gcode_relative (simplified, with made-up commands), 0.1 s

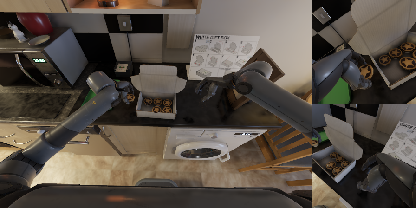R 510 -218 164, -18 39 -91, 98 19 -11, 36, tips 17 21 124, 26 73 124, 6 73 125, -13 41 66. L 541 156 108, -2 -15 -99, -100 9 1, 30, tips 16 -14 124, 26 -76 125, 6 -44 69, -13 -41 61. Base. Head 1 52. Camera 125 1 589, 61 1 -79, 1 -100 0

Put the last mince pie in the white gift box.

T1 G91 G1 X0.0 Y0.0 Z0.0 A0.0 B0.0 C0.0 S35.7
T2 G91 G1 X-0.8 Y-11.1 Z1.1 A0.1 B0.0 C-4.2 S15.1
